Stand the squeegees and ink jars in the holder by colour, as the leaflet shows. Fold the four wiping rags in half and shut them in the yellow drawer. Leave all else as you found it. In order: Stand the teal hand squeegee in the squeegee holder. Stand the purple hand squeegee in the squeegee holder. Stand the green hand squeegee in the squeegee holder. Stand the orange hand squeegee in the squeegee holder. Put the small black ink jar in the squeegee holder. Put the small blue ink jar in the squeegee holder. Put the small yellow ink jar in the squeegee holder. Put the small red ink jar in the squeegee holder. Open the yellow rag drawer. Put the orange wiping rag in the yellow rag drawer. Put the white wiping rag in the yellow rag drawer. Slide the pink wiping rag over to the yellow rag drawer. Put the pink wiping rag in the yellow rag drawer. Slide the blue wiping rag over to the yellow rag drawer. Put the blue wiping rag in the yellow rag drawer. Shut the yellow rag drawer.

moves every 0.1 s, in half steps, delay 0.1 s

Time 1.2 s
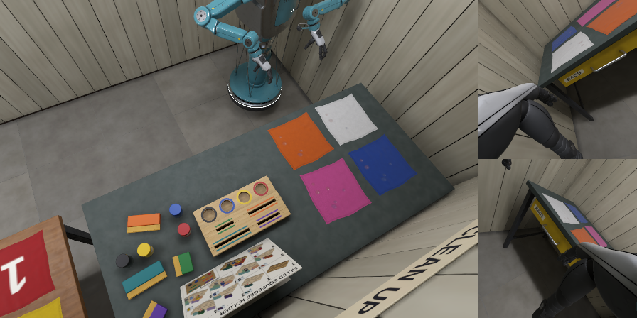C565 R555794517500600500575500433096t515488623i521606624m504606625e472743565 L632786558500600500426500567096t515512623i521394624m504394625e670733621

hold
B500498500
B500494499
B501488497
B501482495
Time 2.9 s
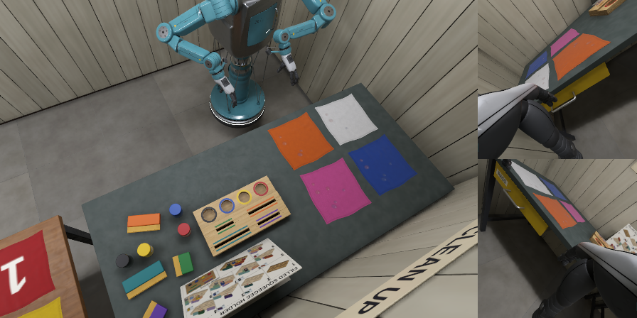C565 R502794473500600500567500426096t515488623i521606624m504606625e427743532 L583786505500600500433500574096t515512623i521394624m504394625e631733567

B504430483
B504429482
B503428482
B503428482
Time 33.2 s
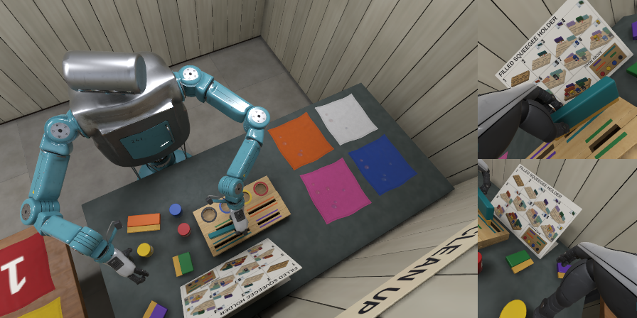C565 R427762261513599509564498423095t515492624i521601626m504603626e343740303 L519770297499600501454499589014t516468624i525441626m504439625e533717388

R495500485476484500500 L508528485i497523490m501511495e492506487
R496500487480488501500 L506524487
R496500490486492500500 L505514491
R499500494492494499500 L503508495
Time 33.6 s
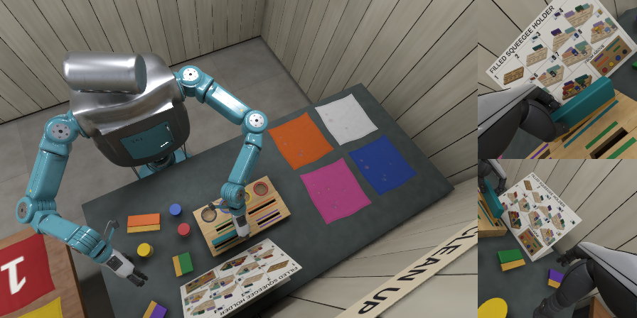C565 R426762257513599492572485433095t515492624i521601626m504603626e339741304 L521776294499600501454499589014t516468624i524440626m504439625e532719385

L502502498
hold
hold
L500500500
L500502500498498502500
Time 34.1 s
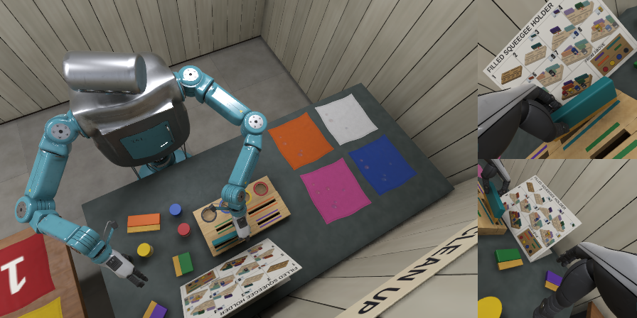C565 R426762256513599489574483435095t515492624i521601626m504603626e338741304 L521777293499600501454499589014t516468624i524440626m504438625e531720385

L502504502497496505500
L504504501497494505500
L504506501495494505500
L504506499495496507500
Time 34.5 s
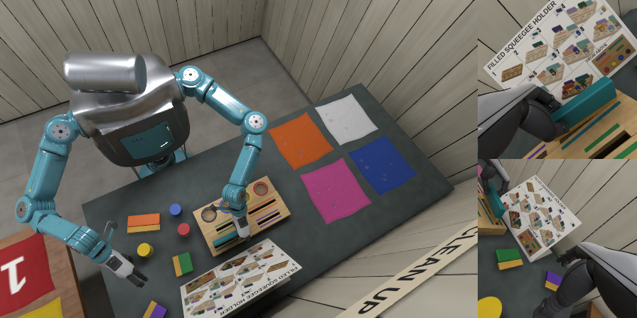C565 R426762256513599489574483435095t515492624i521601626m504603626e338741304 L522778293497600499451499587014t516468624i524440626m504438625e531721385

L504508501495496507500t505466484i495523489m501512494
L504506501497496507500
L502504500497496505500
Lt506465484i491519491m500514494
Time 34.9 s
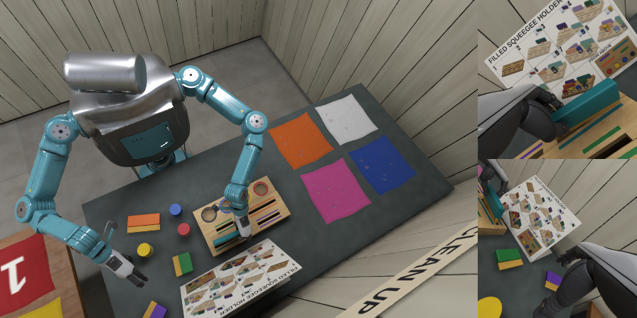C565 R426762256513599489574483435095t515492624i521601626m504603626e338741304 L522780293492600496449500586014t515469624i529442625m504438625e532722387

L500500500
hold
Lt509465484i493521490
L500500500
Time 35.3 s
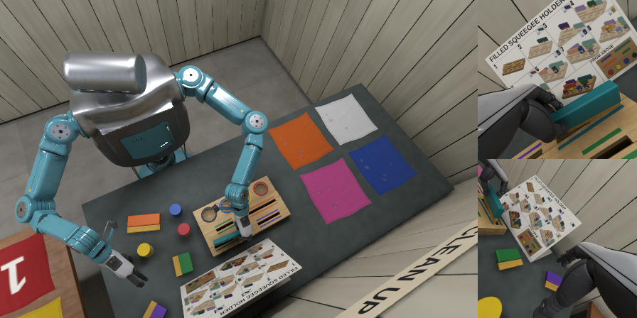C565 R426762256513599489574483435095t515492624i521601626m504603626e338741304 L522780293492600495448500585014t514468624i526442625m504438625e532723387

hold
L500500500498498502500i501524490m501511495
L500502500498494502500
L500502498500492502500
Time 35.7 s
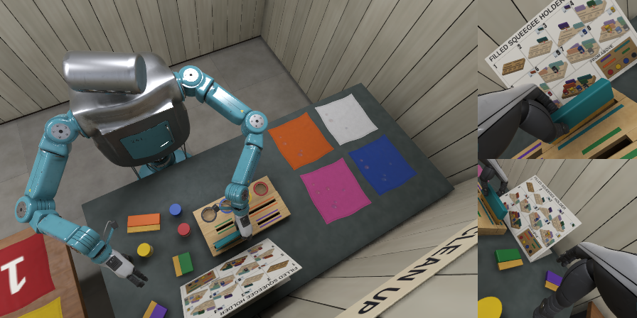C565 R426762256513599489574483435095t515492624i521601626m504603626e338741304 L522780293491599494448500585014t515469624i518440625m504440625e532723387

L500502498500490502500
L500502498498490502500
L500502500498494502500
Lt503464484i496523489
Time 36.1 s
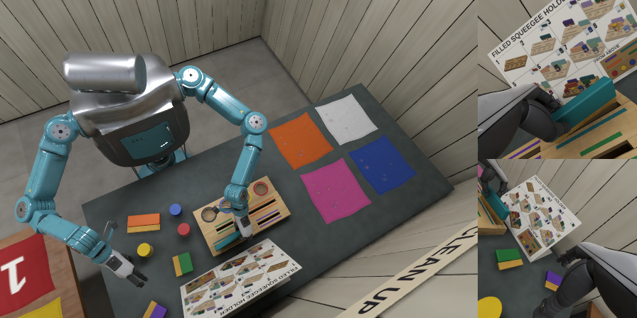C565 R426762256513599489574483435095t515492624i521601626m504603626e338741304 L522781293490599493442500581014t519469624i523441626m504440625e532724387

hold
hold
hold
hold
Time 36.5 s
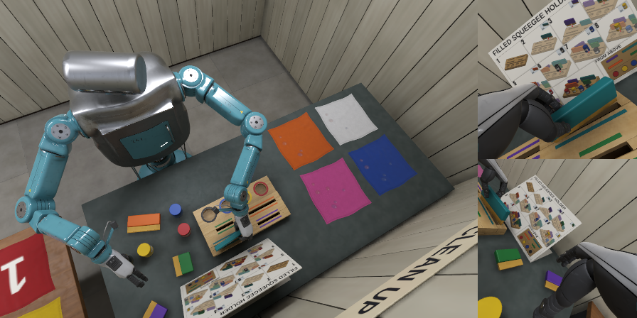C565 R426762256513599489574483435095t515492624i521601626m504603626e338741304 L522781293489599493441499581014t518469625i524441626m504440625e532724387

hold
hold
Lt502464484
hold
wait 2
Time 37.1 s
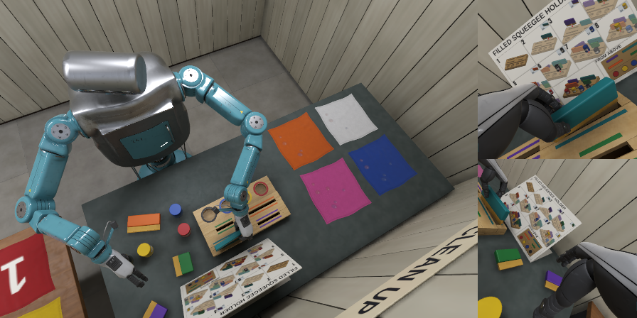C565 R426762256513599489574483435095t515492624i521601626m504603626e338741304 L522781293490599493441500581014t518469625i524441626m504440625e532724387

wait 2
Lt501467486i495522490m501510495
Lt501471488i496519491m501509495
Lt500473490i494517492m500508496
Lt503475491i492514493
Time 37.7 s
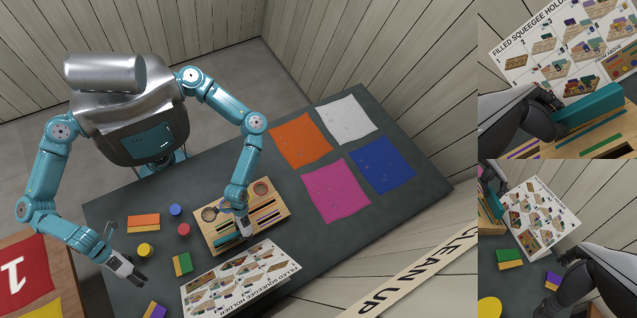C565 R426762256513599489574483435095t515492624i521601626m504603626e338741304 L522781293490599493441500581014t514470625i527443625m505438625e532724387

Lt505477492i495514494
L500500500t507478493i499513495m501508497
Lt507479493m501507497
Li499513495
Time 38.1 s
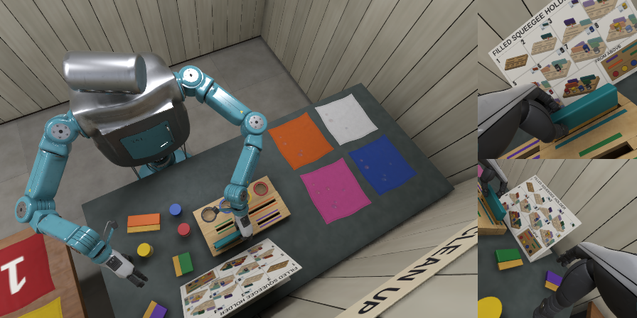C565 R426762256513599489574483435095t515492624i521601626m504603626e338741304 L522781293490599493441499581015t513470625i521441625m504439624e532724387

Lt506480494m500506498
hold
Li499512496
hold
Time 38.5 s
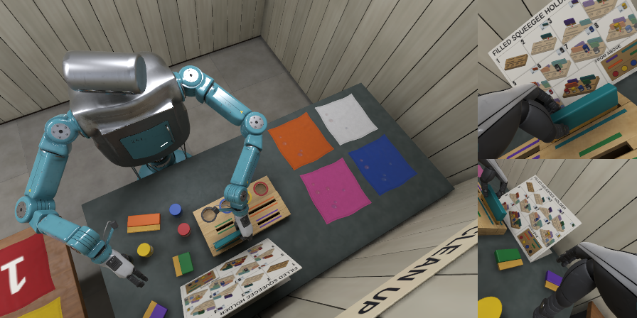C565 R426762256513599489574483435095t515492624i521601626m504603626e338741304 L522781293489599493442499581015t514470625i520441625m505439625e532724387

hold
hold
hold
hold
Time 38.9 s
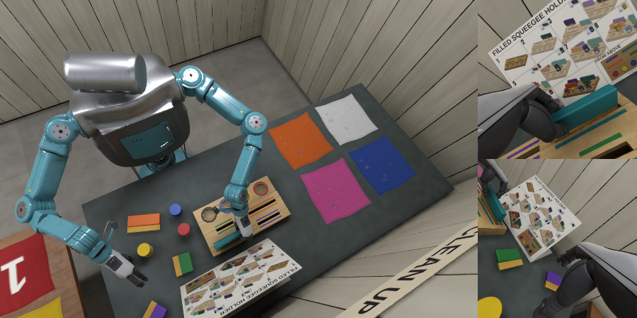C565 R426762256513599489574483435095t515492624i521601626m504603626e338741304 L522781293489599493442499581015t515470625i520441626m505439625e532724387

hold
hold
hold
hold
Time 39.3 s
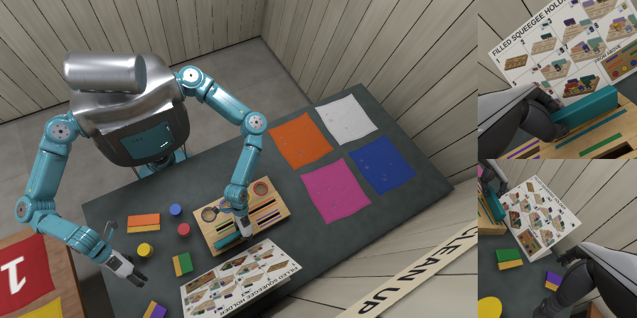C565 R426762256513599489574483435095t515492624i521601626m504603626e338741304 L522781293489599493442499581015t515470625i520441626m505439625e532724387

hold
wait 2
L498498498
L495498497
hold
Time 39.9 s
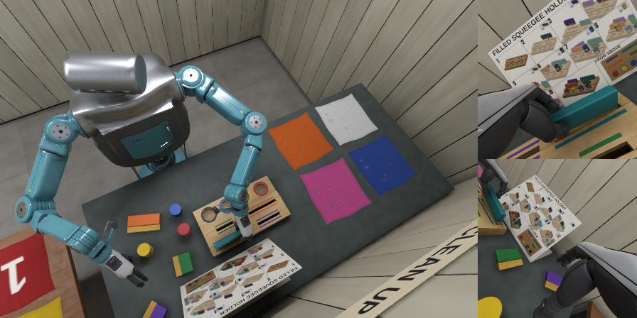C565 R426762256513599489574483435095t515492624i521601626m504603626e338741304 L522781293490599493442499581015t515470625i520441626m505439625e531724387

L497500496
L497500496
L498500498
L500500500498498502500
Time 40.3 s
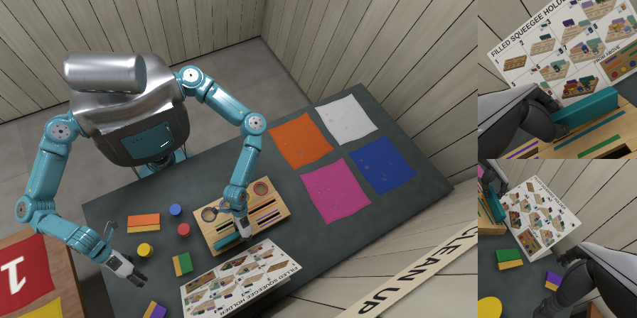C565 R426762256513599489574483435095t515492624i521601626m504603626e338741304 L522781292490599493442499581015t515470625i520441626m505439625e531724386

L500502502497500505500
hold
L502502502496500503500
L502504502494500503500
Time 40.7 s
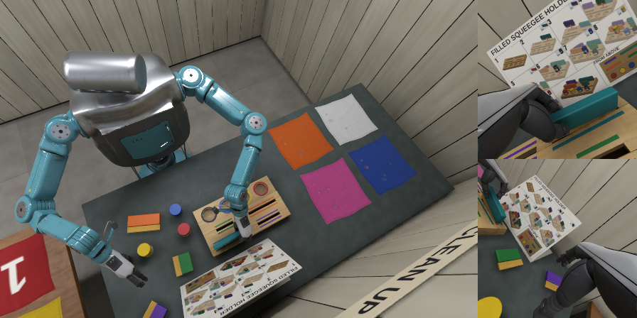C565 R426762256513599489574483435095t515492624i521601626m504603626e338741304 L521782292488599492442499581015t515470625i520441626m505439625e531724387

hold
L500502502496500503500
L502502500496500503500
L502504502496500503500
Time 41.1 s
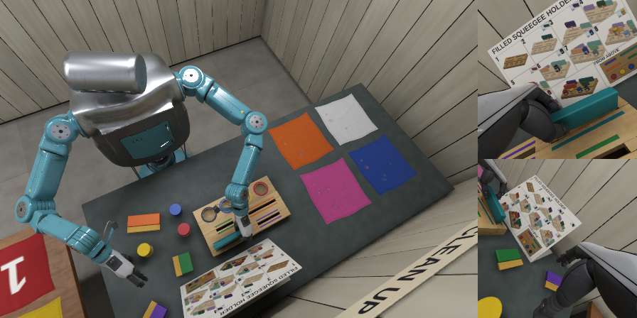C565 R426762256513599489574483435095t515492624i521601626m504603626e338741304 L522782292486598489442501582015t515470625i520441626m505439625e532725388

L502504502496500503500
L500502502496500503500
L500504502498500502500
L502506502498500502500
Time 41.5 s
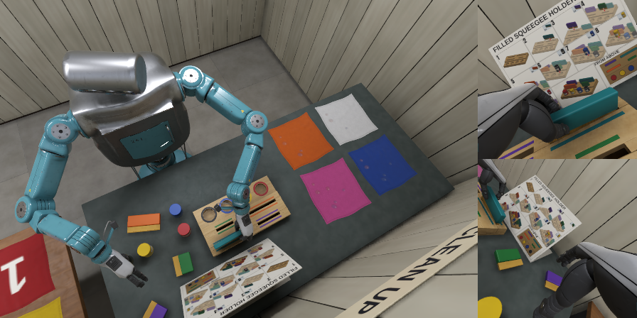C565 R426762256513599489574483435095t515492624i521601626m504603626e338741304 L522783292484598486442502582015t515470625i520441626m505439625e533726390

L502506502496500503500
L502506502496500503500
L502508502498500502500
L502510502498500502500
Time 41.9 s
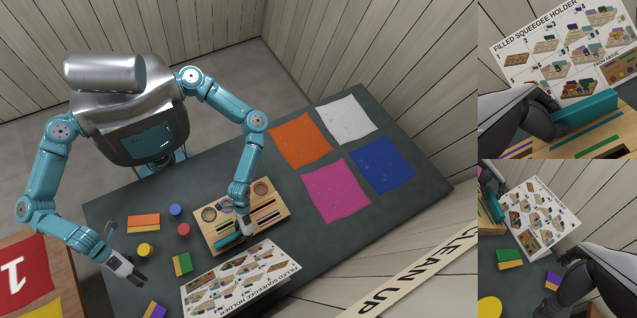C565 R426762256513599489574483435095t515492624i521601626m504603626e338741304 L522783292482597484443503582015t515470625i520441626m505439625e533727391

L500500500500500500500
hold
hold
hold
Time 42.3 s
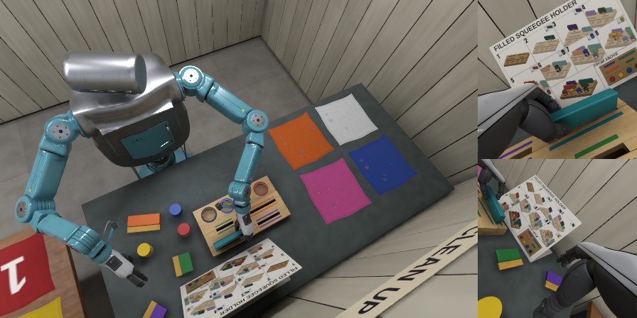C565 R426762256513599489574483435095t515492624i521601626m504603626e338741304 L522783292482597484443503582015t516470625i520441626m505439625e533727391

hold
hold
L502500500498500502500
L500500498
hold
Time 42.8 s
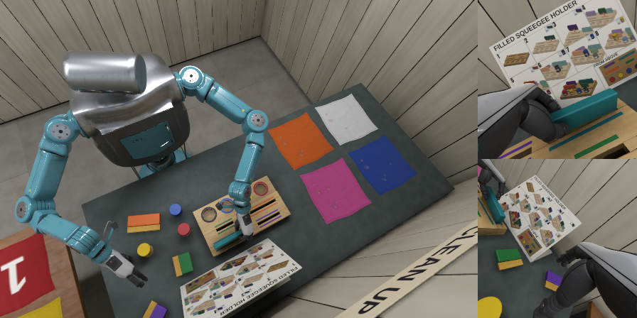C565 R426762256513599489574483435095t515492624i521601626m504603626e338741304 L522783292481597484443503582015t516470625i520441626m505439625e533727392

L497500496
L497500496t503480494
hold
L500502498
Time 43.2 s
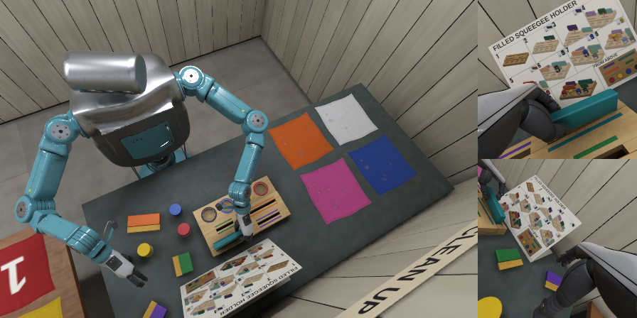C565 R426762256513599489574483435095t515492624i521601626m504603626e338741304 L522783292481597484443503582015t515470625i520441626m505439625e533727391

L500502500
L500504500
hold
L500504500
